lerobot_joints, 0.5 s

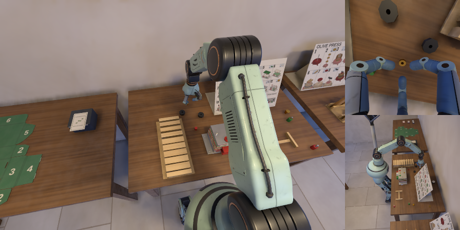R joints 1 52 80 -1 43 -77, 590 -7 60, 0 -1 -100, 23 97 -1, 34, tips 0 -25 132, 21 13 133, -22 13 133. Torso joints 314. Base. Head -10 56. Camera 39 198 754, 55 -10 -83, -17 -98 0
{"j1.pos": 0.5, "j2.pos": 51.9, "j3.pos": 79.8, "j4.pos": -0.5, "j5.pos": 43.3, "j6.pos": -77.1, "grip.pos": 24, "thumb_x.pos": 0.0, "thumb_y.pos": -25.2, "thumb_z.pos": 132.5, "index_x.pos": 21.3, "index_y.pos": 12.6, "index_z.pos": 132.6, "middle_x.pos": -22.1, "middle_y.pos": 12.6, "middle_z.pos": 132.8, "t1.pos": 313.6, "forward.pos": 0.0, "left.pos": 0.0, "turn_left.pos": 0.0, "pan.pos": -10.0, "tilt.pos": 56.1}

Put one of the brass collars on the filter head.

{"j1.pos": -0.2, "j2.pos": 56.1, "j3.pos": 73.4, "j4.pos": -0.4, "j5.pos": 45.4, "j6.pos": -79.4, "grip.pos": 24, "thumb_x.pos": 0.0, "thumb_y.pos": -25.3, "thumb_z.pos": 132.4, "index_x.pos": 21.6, "index_y.pos": 12.8, "index_z.pos": 132.8, "middle_x.pos": -22.3, "middle_y.pos": 12.9, "middle_z.pos": 132.9, "t1.pos": 313.6, "forward.pos": -0.1, "left.pos": 0.2, "turn_left.pos": 0.0, "pan.pos": -10.0, "tilt.pos": 56.1}
